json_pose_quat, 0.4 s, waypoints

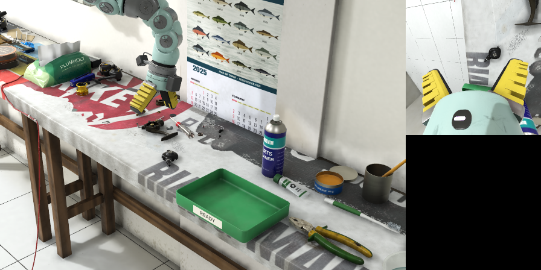R 301 -31 867, -25 7 -97, 97 10 -24, 87. Camera -589 -1089 1512, 63 62 -46, 71 -71 2
{"arm": {"position": [0.301, -0.031, 0.867], "rotation": [0.115, -0.667, -0.734, 0.058], "gripper": 0.087}}

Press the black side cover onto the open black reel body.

{"arm": {"position": [0.345, -0.046, 0.872], "rotation": [0.001, -0.697, -0.717, -0.005]}}
